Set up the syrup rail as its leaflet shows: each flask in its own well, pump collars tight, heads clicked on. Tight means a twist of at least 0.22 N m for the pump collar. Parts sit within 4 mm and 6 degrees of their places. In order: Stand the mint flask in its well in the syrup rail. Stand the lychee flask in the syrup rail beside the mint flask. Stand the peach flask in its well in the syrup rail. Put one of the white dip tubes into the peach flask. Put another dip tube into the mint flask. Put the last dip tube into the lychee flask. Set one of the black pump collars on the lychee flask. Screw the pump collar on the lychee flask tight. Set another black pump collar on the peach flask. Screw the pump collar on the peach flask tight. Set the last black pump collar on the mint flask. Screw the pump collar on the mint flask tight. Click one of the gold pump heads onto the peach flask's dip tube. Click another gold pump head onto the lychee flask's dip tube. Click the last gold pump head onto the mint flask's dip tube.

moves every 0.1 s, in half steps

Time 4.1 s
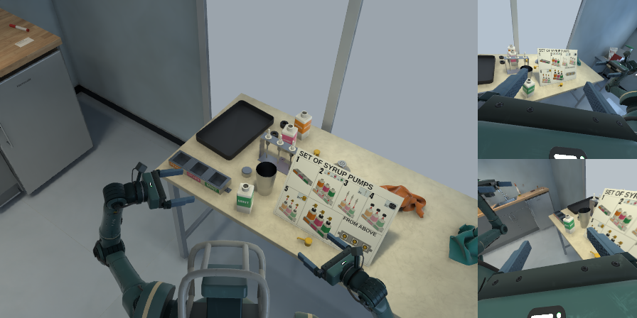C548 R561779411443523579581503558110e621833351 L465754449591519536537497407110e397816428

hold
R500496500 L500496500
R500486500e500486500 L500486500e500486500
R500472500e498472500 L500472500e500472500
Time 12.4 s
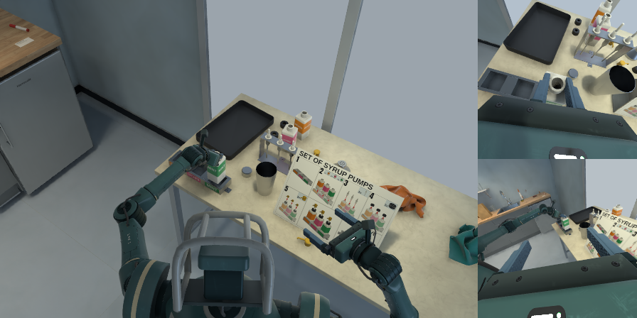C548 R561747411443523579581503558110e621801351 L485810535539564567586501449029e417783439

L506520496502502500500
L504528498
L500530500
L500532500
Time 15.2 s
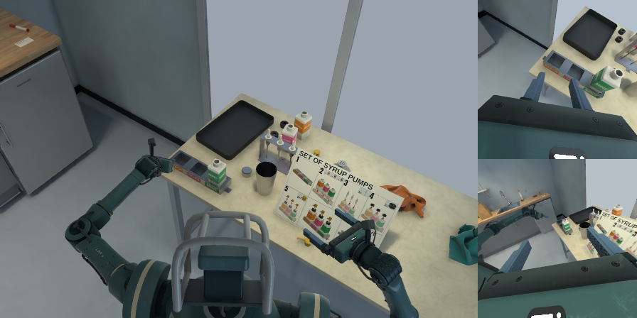C548 R561747411443523579581503558110e621801351 L435808524518563576597501476048e385780419

hold
hold
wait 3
B500501499
B499502498
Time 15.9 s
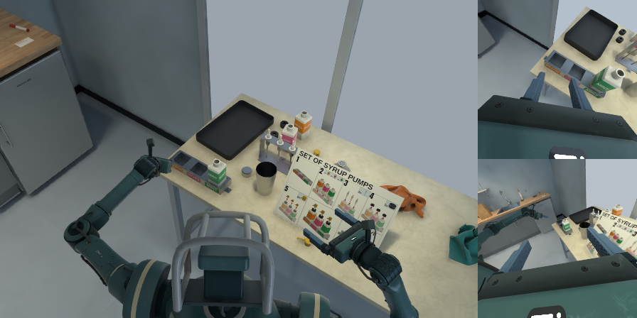C548 R561747411443523579581503558110e621801351 L434808524517563576597501477048e385780419

B499504496
B498506495
B498508493
B498510492
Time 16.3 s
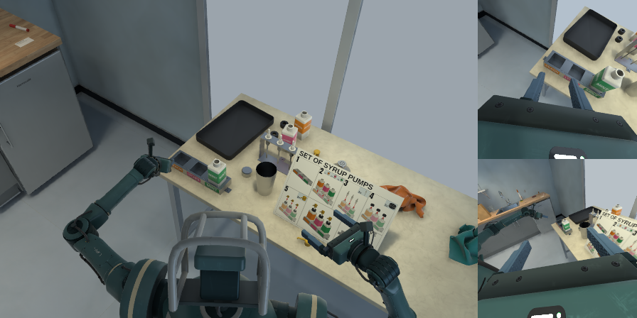C548 R560747410444523580582503557110e619801348 L434808525518563576597501475048e383780420

B497511490
B496513489
L500498500 B496515487
B496516486
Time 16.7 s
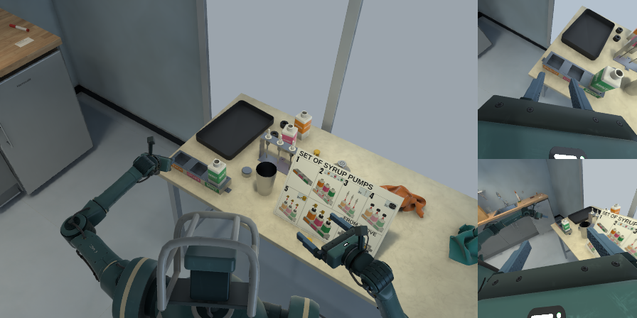C548 R556747408447523582584503554110e613801344 L435808527521563575596501472048e380780424

B496517484
B495519483
B494521482
B494523481
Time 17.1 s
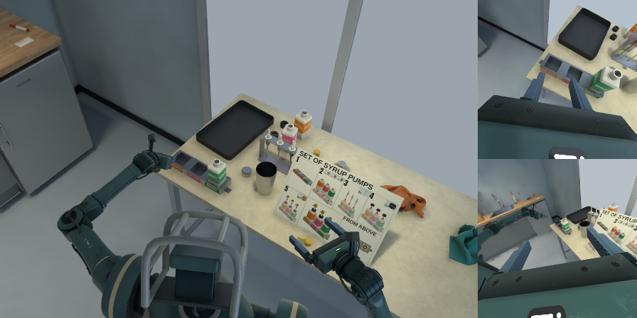C548 R551747404451523584587503550110e605801338 L436808529525563574594501467048e376780429

B494524479
B494526477
B493527476
B493528475
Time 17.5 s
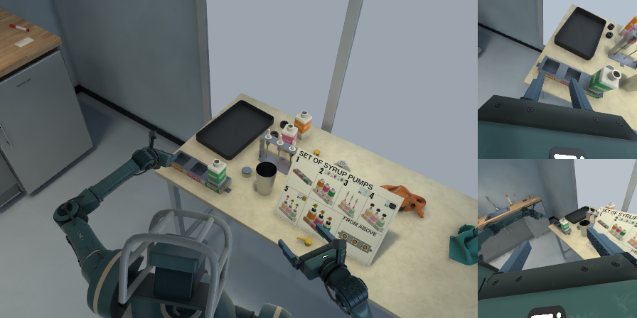C548 R544747400457523587590503544110e593801330 L437808533529563572592501461048e371780437

B493529475
B492531473
B492532472
B492533471
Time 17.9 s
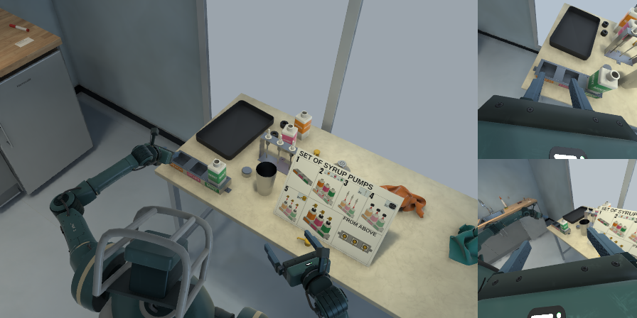C548 R535747396464523590593503536110e578801322 L439808536535563569589501454048e366780446

B492534471
B491535470
B491536468
B491537467
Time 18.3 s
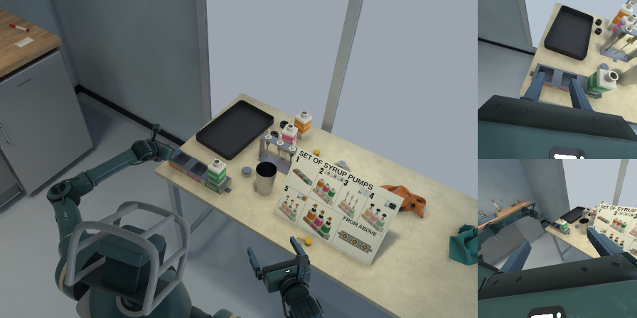C548 R524747392472523593596503528110e561801315 L442808540541563566584501446048e360780457

B491538467
B491538467
B491539466
B490540465
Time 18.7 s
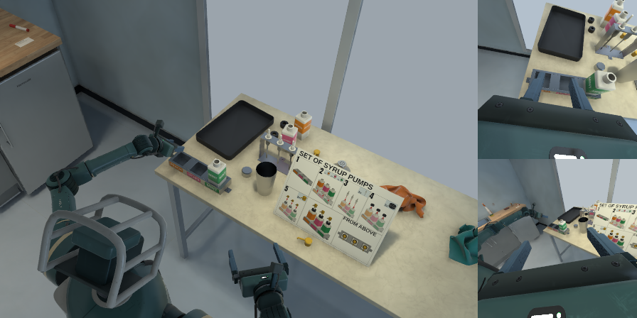C548 R512747389482523596598503518110e541801308 L445808545548563561578501438048e356780470

B490540465
B490540465
B490541464
B490542463
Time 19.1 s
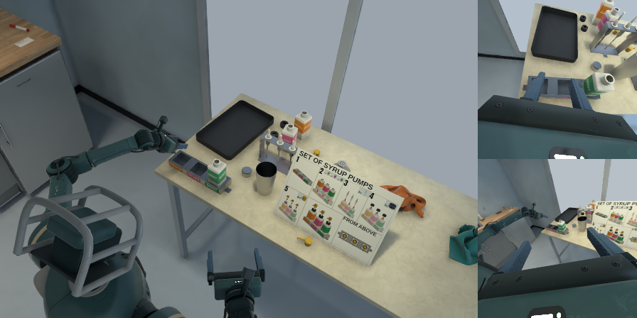C548 R499747386492523597600503507110e519801303 L449808549554563556571501430048e352780484

B490542464
B490542464
B490542464
B490541463
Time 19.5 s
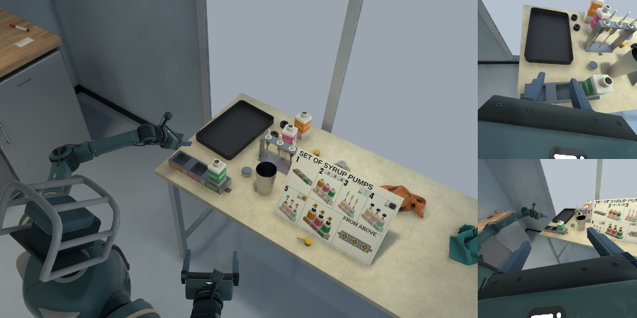C548 R485747386503523597600503497110e496801301 L453808553560563550563501422048e350780499

B490541463
B490542463
B490542464
B490541464
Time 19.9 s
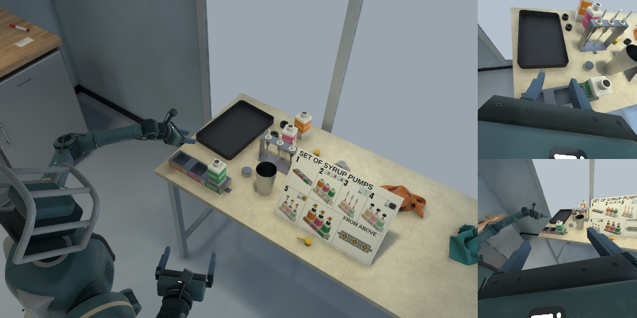C548 R473747386512523597599503487110e473801301 L458808556564563544555501417048e350780514

B491541465
B491540465
B490540465
B490539465
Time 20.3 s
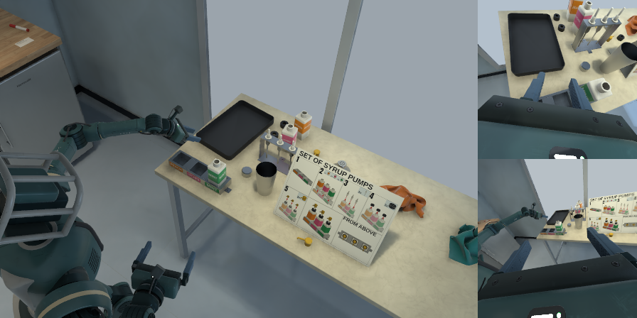C548 R460747389522523595597503476110e451801304 L463808559569563537546501411048e351780529

B491539466
B491538467
B491537468
B491536469
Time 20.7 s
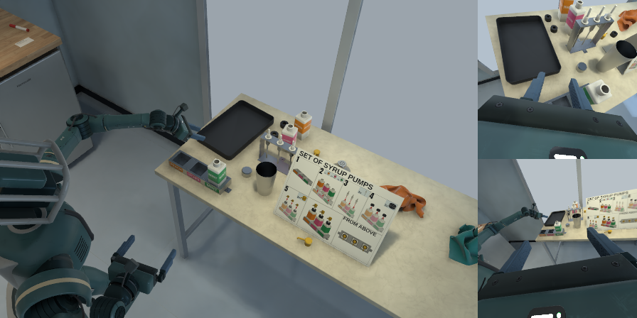C548 R446747392533523592594503466110e430801308 L468808561572563529536501407048e353780542

B491535469
B491534470
B492533471
B492532472
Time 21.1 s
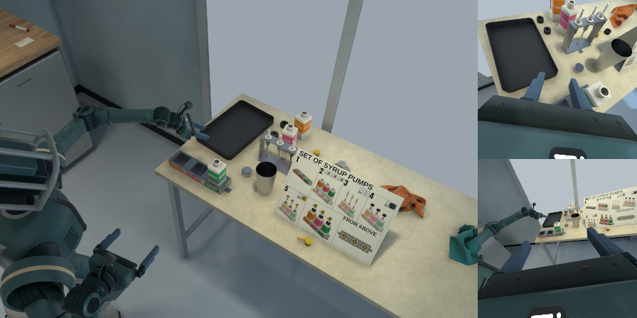C548 R437747396540523589591503458110e412801314 L472808562574563523528501404048e357780554

B493531473
B493530474
B493529475
B493527476
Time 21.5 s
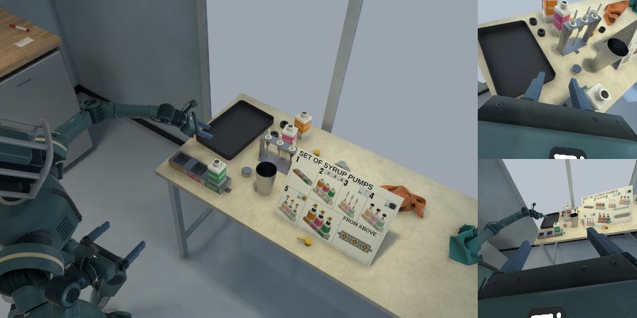C548 R427747401548523585587503450110e397801321 L477808563576563516519501402048e361780564

B493526477
B494524479
B494523480
B494521482
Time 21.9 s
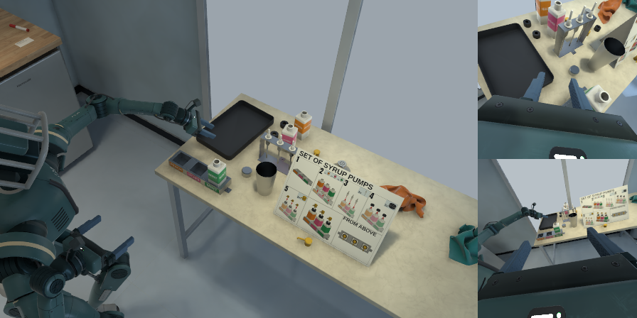C548 R420747405553523582583503445110e385801327 L480808564577563511513501401048e364780572

B495520483
B496518484
B496516485
B496515487
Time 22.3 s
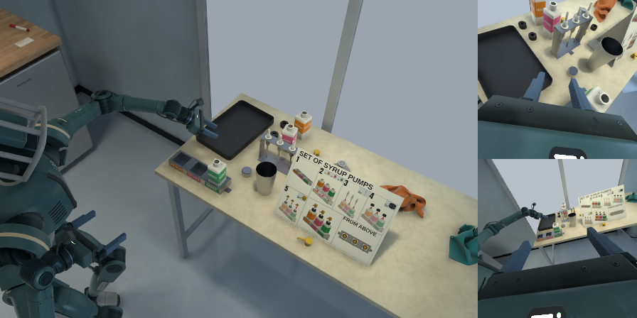C548 R415747408557523579580503441110e376801332 L483808564577563507508501400048e367780578

B496513489
B497512490
B497510491
B498508493
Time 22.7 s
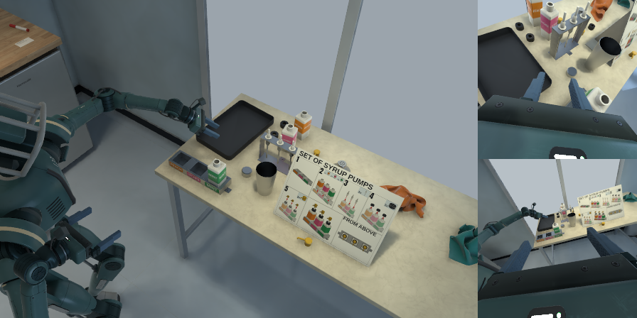C548 R412747410560523577579503438110e371801335 L485808564578563505505501400048e369780582

B498506494
B499504496
B499503497
hold
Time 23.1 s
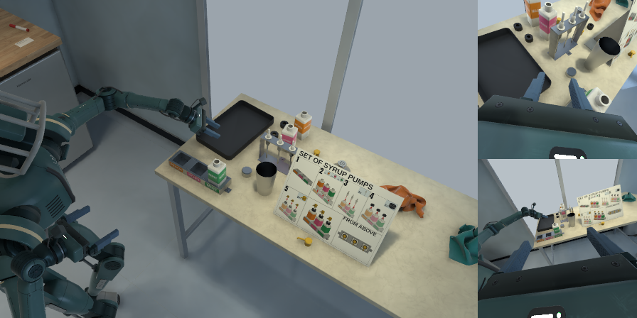C548 R410747411561523576578503437110e368801337 L485808564578563504504501400048e370780583

hold
B500502499
B499504497
B498506495
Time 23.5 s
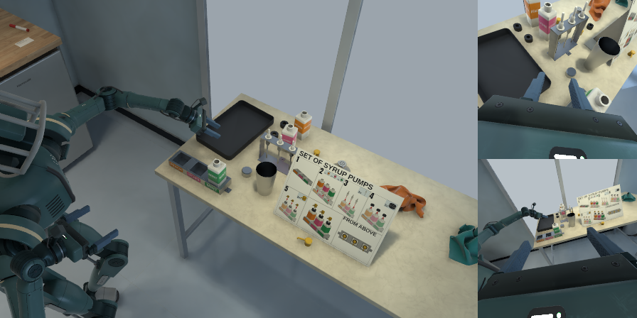C548 R410747412561523576577503437110e367801338 L486808564578563503503501400048e371780584

B498508493
B498510492
B497511491
B496513490
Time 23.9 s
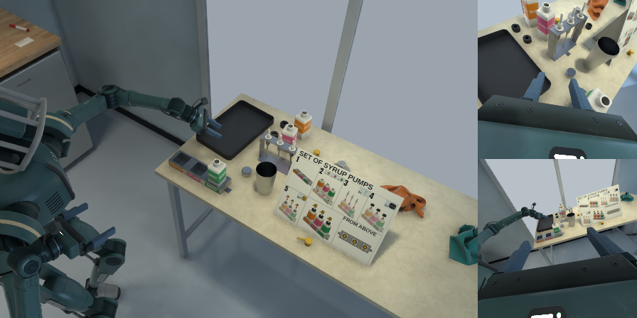C548 R408747414563523575576503435110e363801340 L487808564578563502501501400048e372780586

B496514489
B496516487
B496518486
B495519484
